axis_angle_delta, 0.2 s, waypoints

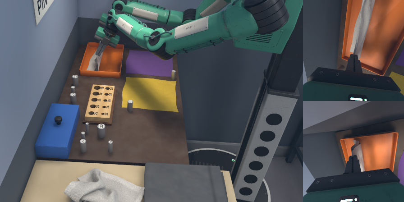R 756 -302 97, 42 8 -90, -89 -17 -43, 2. L 721 -129 101, 42 7 -91, -89 -17 -42, 2. Base. Camera 272 1252 899, 9 -80 -60, -98 -18 8

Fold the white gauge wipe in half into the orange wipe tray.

right position: -1.2 -0.2 -1.2; rotation: -0.06 1.00 0.02 0.1; gripper: 0.4
left position: -1.2 -0.2 -1.2; rotation: -0.13 0.99 -0.10 0.3; gripper: 0.4
base: 0.0 0.0 0.0
